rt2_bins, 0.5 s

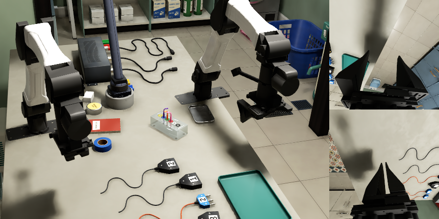R 387 -267 116, -3 3 -100, -7 100 3, 8. L 398 293 112, 0 -2 -100, -6 100 -2, 75. Camera 1411 -442 889, -78 34 -53, 39 92 2

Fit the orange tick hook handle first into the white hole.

0 93 205 127 138 111 214 226 128 128 128 128 128 128 0
